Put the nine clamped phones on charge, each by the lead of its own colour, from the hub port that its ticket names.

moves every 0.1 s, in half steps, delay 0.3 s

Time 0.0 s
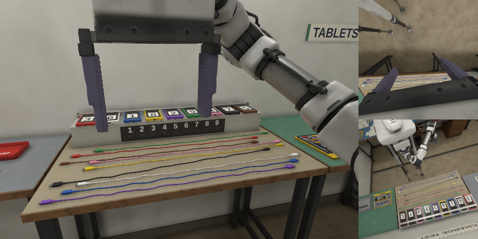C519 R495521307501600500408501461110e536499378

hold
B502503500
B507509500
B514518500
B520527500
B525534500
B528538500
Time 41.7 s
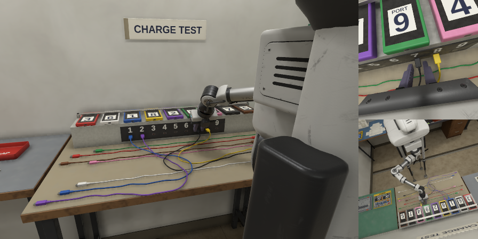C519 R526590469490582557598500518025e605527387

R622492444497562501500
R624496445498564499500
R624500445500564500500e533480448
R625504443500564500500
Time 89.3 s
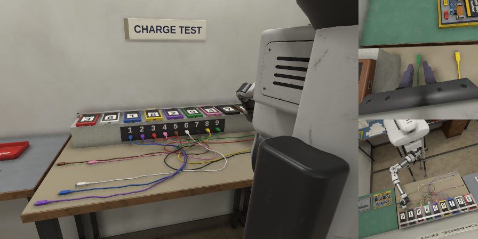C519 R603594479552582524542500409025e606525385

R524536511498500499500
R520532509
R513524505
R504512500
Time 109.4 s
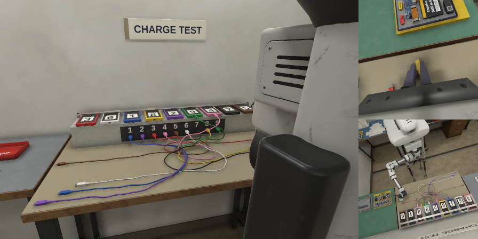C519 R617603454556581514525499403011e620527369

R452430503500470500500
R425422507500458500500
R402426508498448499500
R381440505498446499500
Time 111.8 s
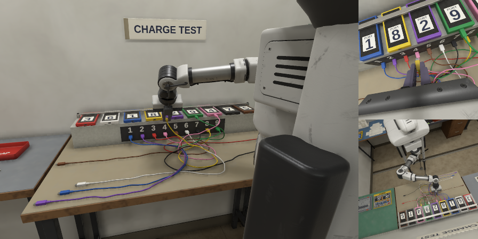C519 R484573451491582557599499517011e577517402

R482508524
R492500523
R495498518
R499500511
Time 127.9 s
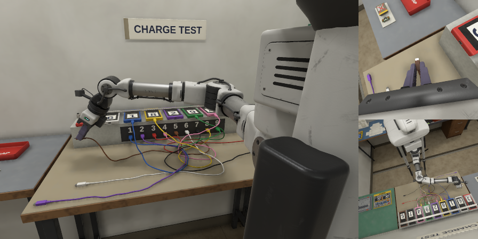C519 R416576424443582508512499599011e541534410

R643496542498528499500
R643500542500526500500e625508468
R643500542500526500500e618506460
R643500542500526500500e613506453
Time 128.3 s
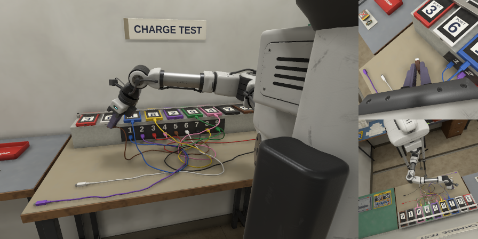C519 R444571432446582520535500594011e567530407

R645500543498526499500
R642500544498526499500
R642500544500526500500
R642498541501526498500
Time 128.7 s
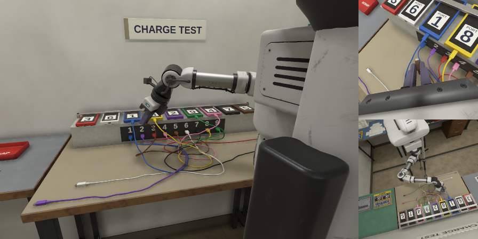C519 R473571440450581530551500586011e591532398

R643498542501526498500
R643500542498526499500
R642500544500528500500
R642500544500528500500
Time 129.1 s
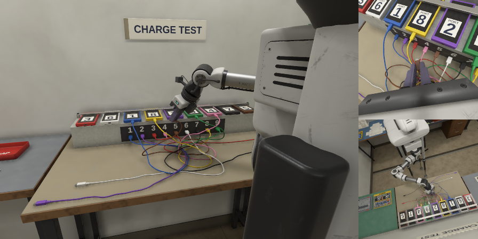C519 R502571449457582538566500575011e609533384

R643498542501526498500
R643498542498526499500
R643498542500526500500
R643500542500528500500
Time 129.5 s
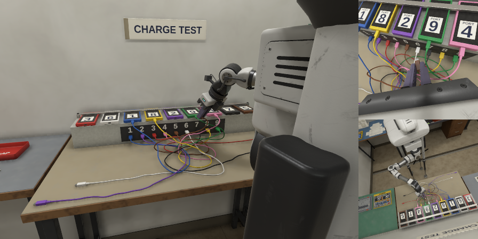C519 R531571457464582546579500561011e620535371

R641500543501528498500
R636500543501526498500
R628504541501524498500
R612512541500522500500
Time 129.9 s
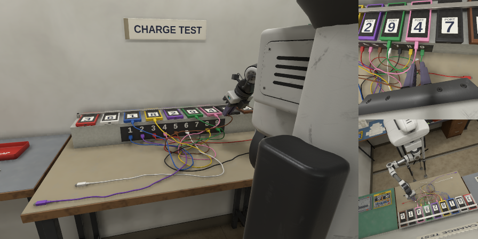C519 R560570465473582551589501545011e626536361

R596520541500520500500
R573526542500516500500
R550528541501514498500
R523520540
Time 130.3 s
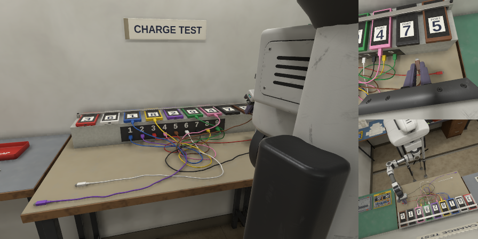C519 R585572473482582555595501531011e627537359

R507510536
R498502529
R496500520
R496500511
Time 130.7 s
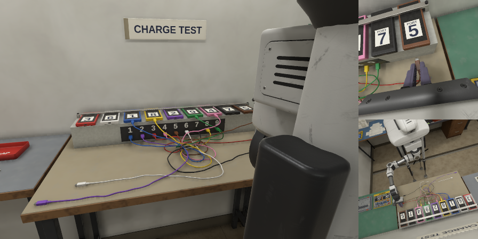C519 R593577482487582556597500523011e624539364

hold
hold
hold
R499500511500502500500
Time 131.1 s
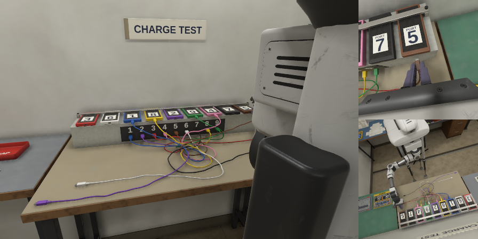C519 R593577485487582556597500523011e623539366

R495500522
R493500526
R495500522
R496500520
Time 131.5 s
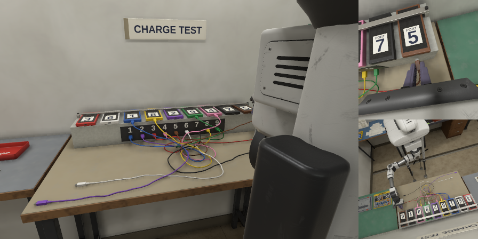C519 R593577487487582556597500522011e622539368

R497500519
R497500510
R500500504
hold
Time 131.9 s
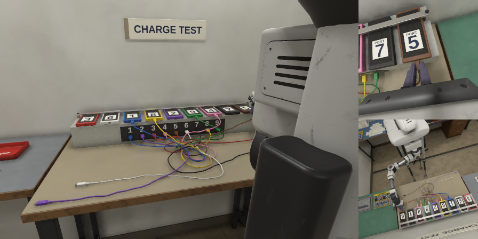C519 R592577489487583555598500522011e620538371

R498500504
hold
hold
R501500503500500500510
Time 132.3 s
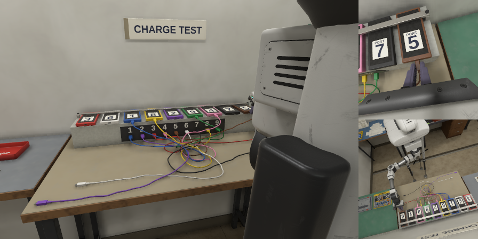C519 R592577489487582555598500522011e621538370

R502500501
hold
R501498498
R501488489
R503476481500504500500
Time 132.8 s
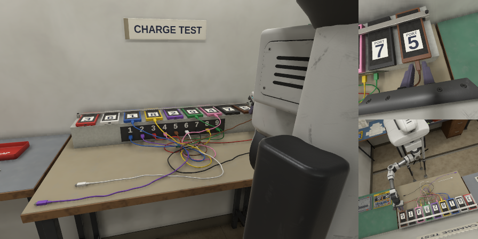C519 R592577489487582555598500522021e621538370

R506468469500518500500
R504466459500534500500
R502478460500548500500
R500490466500556500500
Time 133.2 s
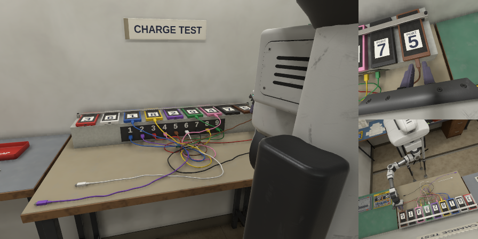C519 R593573486490582556598500517021e622536367

R498500474500560500500
R497500476500562500500
R496500477500562500500
R495502479500560500500
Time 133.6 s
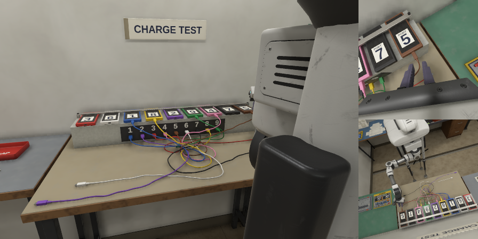C519 R593570479512582556598499481021e623528364

R497508480500560500500
R497516480500560500500
R497528480500562500500
R498542478500562500500
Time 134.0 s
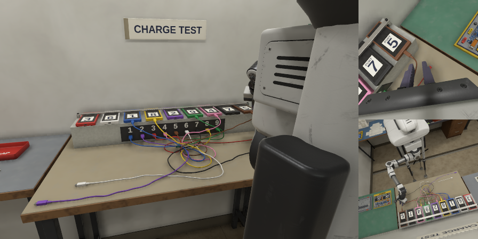C519 R592571474534582546581499442021e619523370

R498560478500560500500
R500572479500556500500
R502576485500544500500
R506570489500528500500
